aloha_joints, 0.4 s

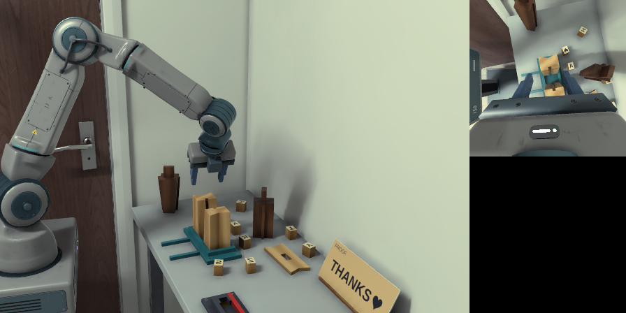R joints -24 22 -38 108 -134 -72 -127, 513 57 195, -1 51 -86, 100 4 1, 62. Torso joints 458. Camera 257 -1215 703, 24 91 -33, 97 -25 1
[-0.418, 0.377, -0.668, 1.877, -2.342, -1.252, -2.218, 0.56, 0.458]

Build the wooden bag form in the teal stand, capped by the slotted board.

[-0.639, 0.231, -0.619, 2.020, -2.338, -1.018, -1.919, 0.49, 0.458]
